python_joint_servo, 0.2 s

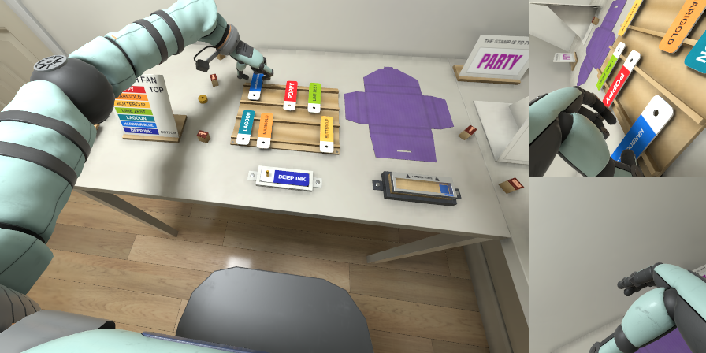R joints 87 85 -38 143 -156 93 -60, 488 -148 352, 58 70 -42, 78 -62 3, 81, tips 13 -10 103, 18 89 104, 3 90 105. L joints 87 39 -69 48 138 -69 -61, 686 114 33, 23 -4 -97, 1 100 -4, 23, tips 14 -15 91, 14 -64 91, 5 -37 62. Torso joints 166. Base. Camera 183 10 459, 44 9 -90, 13 -99 -3
right.servo_j([1.520, 1.478, -0.655, 2.502, -2.720, 1.618, -1.041])
right.gripper.move(0.081)
right.move_thumb(0.013, -0.010, 0.103)
right.move_index(0.018, 0.089, 0.104)
right.move_middle(0.003, 0.090, 0.105)
left.servo_j([1.520, 0.680, -1.204, 0.833, 2.414, -1.201, -1.073])
left.gripper.move(0.023)
left.move_thumb(0.014, -0.015, 0.091)
left.move_index(0.014, -0.064, 0.091)
left.move_middle(0.005, -0.037, 0.062)
torso.move(0.166)
base.move(0.000, 0.000, 0.000)

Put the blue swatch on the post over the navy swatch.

right.servo_j([1.520, 1.478, -0.654, 2.503, -2.719, 1.618, -1.041])
left.servo_j([1.491, 0.652, -1.193, 0.797, 2.399, -1.187, -1.111])
left.move_thumb(0.013, -0.015, 0.091)
left.move_index(0.013, -0.064, 0.091)
